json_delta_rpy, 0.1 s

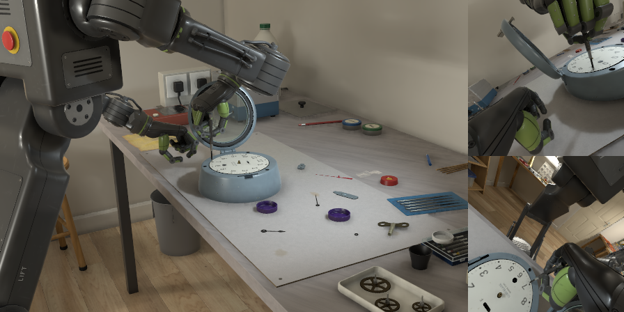R 397 -86 124, -10 4 -99, -94 33 11, 0, tips 17 36 107, 19 53 108, 7 45 63, -10 43 56, -22 41 51. L 449 46 25, 16 -34 -93, -83 47 -31, 3, tips 17 -34 107, 18 -60 107, 6 -43 74, -10 -40 66, -21 -39 59. Base. Camera -638 -989 554, 74 59 -33, 61 -79 -4

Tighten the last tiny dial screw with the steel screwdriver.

{"right": {"position": {"x": 0.1, "y": 0.6, "z": 0.0}, "rotation": {"roll": 0.0, "pitch": 0.0, "yaw": -2.6}}}
